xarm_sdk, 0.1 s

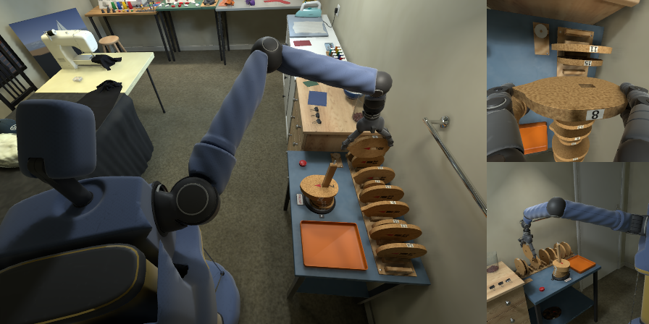R 356 -1040 234, -9 -19 -98, -26 -94 21, 152, tips 0 -103 169, 15 101 171, -15 102 170. Base. Camera -281 -339 1060, 63 -9 -77, -20 -98 -5
arm.set_servo_cartesian([355.6, -1039.7, 234.0, 167.9, 1.8, -16.0])
arm.set_gripper_position(850)
arm.move_thumb(0.0, -103.2, 169.3)
arm.move_index(15.2, 101.4, 170.6)
arm.move_middle(-15.2, 101.6, 170.2)
base.move(0.0, 0.0, 0.0)

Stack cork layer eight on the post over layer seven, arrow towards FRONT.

arm.set_servo_cartesian([349.5, -1006.2, 291.1, 165.0, 13.9, -15.9])
arm.move_thumb(0.0, -86.0, 176.2)
arm.move_index(15.2, 89.8, 176.2)
arm.move_middle(-15.2, 89.3, 175.5)
base.move(-0.1, -0.1, 0.0)
